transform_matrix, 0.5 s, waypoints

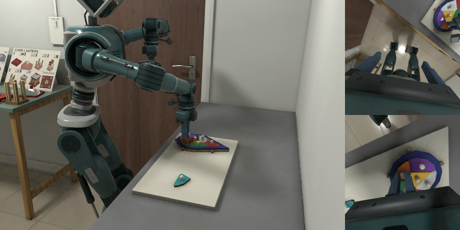R 429 -179 65, -1 0 -100, 47 88 0, 13. L 283 57 301, 0 0 -100, 0 -100 0, 110. Base. Camera 319 -1470 607, 4 94 -33, 100 -4 2
right matrix: -0.884 0.468 -0.006 0.429 0.468 0.884 -0.001 -0.179 0.005 -0.004 -1.000 0.065; gripper: 0.013
left matrix: 1.000 0.000 0.001 0.283 0.000 -1.000 -0.001 0.057 0.001 0.001 -1.000 0.301; gripper: 0.110
base: 0.000 0.000 0.000

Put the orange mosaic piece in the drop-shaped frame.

right matrix: -0.877 0.463 -0.126 0.432 0.470 0.882 -0.030 -0.179 0.097 -0.085 -0.992 0.060; gripper: 0.000
left matrix: 1.000 0.000 0.001 0.283 0.000 -1.000 -0.001 0.058 0.001 0.001 -1.000 0.301
